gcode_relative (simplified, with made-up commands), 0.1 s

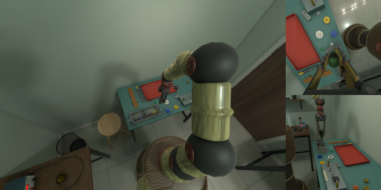R 490 -52 965, -2 0 -100, -99 14 2, 31. Base. Camera 46 180 1745, 55 -8 -83, -15 -99 0

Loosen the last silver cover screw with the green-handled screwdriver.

G91 G1 X2.0 Y0.4 Z-0.1 A-0.1 B-0.1 C12.6 S0.0
